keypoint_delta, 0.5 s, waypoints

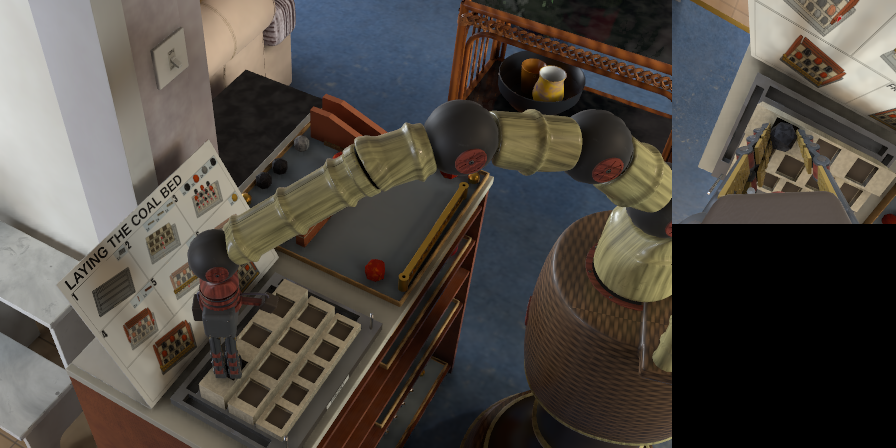R -178 1281 859, 0 100 0, 1 0 100, 40. Base. Camera 1369, 1 73 68, 100 -1 0

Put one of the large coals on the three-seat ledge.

R501501500499500487500500514 B500500500
